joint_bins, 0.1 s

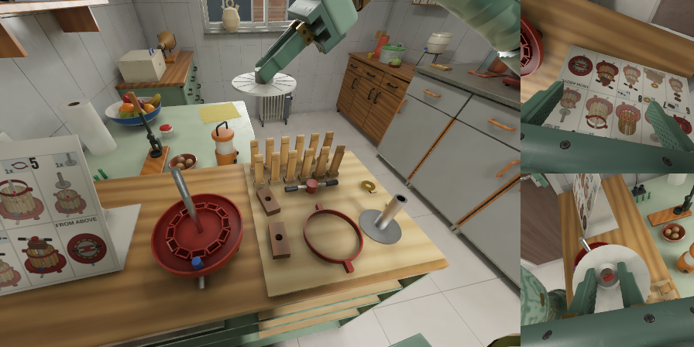R joints 123 50 -81 98 -74 84 -51, 490 -120 1231, 12 73 -67, 99 -16 0, 27. L joints 153 76 -109 121 159 -131 94, 382 356 1142, 17 0 -99, 0 100 0, 110. Torso joints 277. Base. Head -16 43. Camera 171 -22 1317, 70 -20 -69, -27 -96 0

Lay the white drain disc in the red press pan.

124 119 129 134 126 116 140 41 128 128 128 128 128 128 128 255 128 128 128 128 128 128
